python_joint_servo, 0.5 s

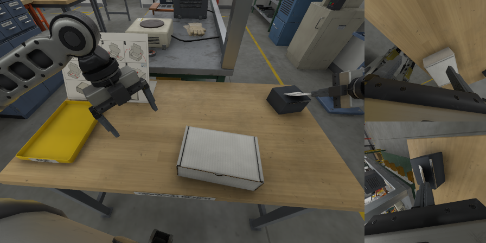R joints 84 45 -99 51 -62 36 -124, 688 -346 943, 64 30 -70, -63 -30 -71, 0. L joints 49 62 -38 128 92 -99 112, 341 214 1004, 2 -26 -97, 80 -57 17, 110. Torso joints 429. Base. Head 16 49. Camera 115 21 1299, 64 18 -75, 27 -96 0
right.servo_j([1.458, 0.785, -1.722, 0.893, -1.076, 0.621, -2.158])
right.gripper.move(0.000)
left.servo_j([0.862, 1.083, -0.658, 2.237, 1.607, -1.736, 1.962])
left.gripper.move(0.110)
torso.move(0.429)
base.move(0.000, 0.000, 0.000)
head.move(0.271, 0.850)

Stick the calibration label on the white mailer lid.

right.servo_j([1.624, 0.845, -1.799, 0.991, -1.095, 0.700, -2.061])
left.servo_j([0.862, 1.082, -0.658, 2.237, 1.606, -1.736, 1.963])
